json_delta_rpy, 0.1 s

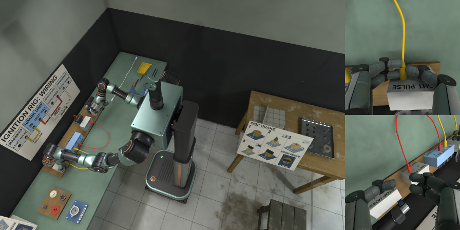R 586 -59 132, 19 50 -84, 26 80 54, 23, tips 0 -20 130, 12 20 131, -12 20 130. L 615 344 46, 0 0 -100, 9 100 0, 5, tips 0 13 129, 12 -8 130, -12 -10 130. Base. Camera -229 529 1433, 18 -49 -85, -94 -33 -1

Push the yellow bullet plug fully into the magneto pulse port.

{"left": {"position": {"x": 2.2, "y": 0.0, "z": 0.0}, "grip": 0.00}}
